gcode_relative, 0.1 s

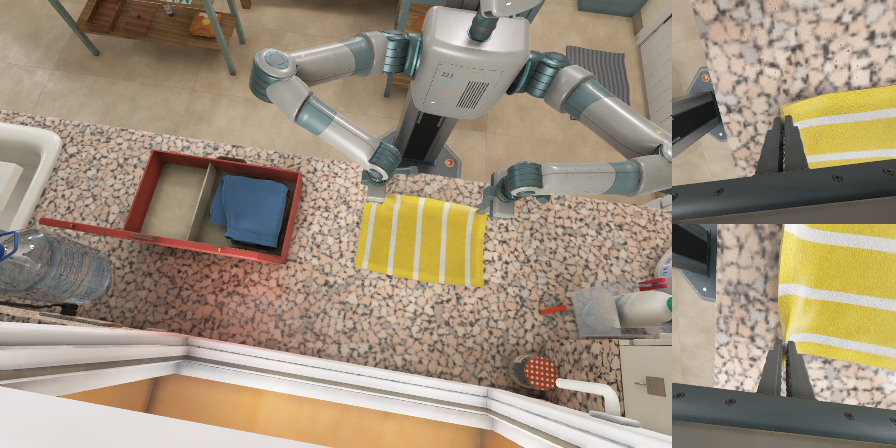R 487 -214 959, -8 0 -100, 100 3 -8, 7. L 473 124 959, -8 -1 -100, 100 4 -8, 3. Base. Camera 940 -261 1987, -31 -5 -95, -17 98 1

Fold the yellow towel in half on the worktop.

T1 G91 G1 X12.5 Y0.6 Z9.1 A0.0 B1.3 C0.0 S7.6
T2 G91 G1 X12.5 Y0.8 Z9.2 A0.0 B1.5 C0.0 S0.0
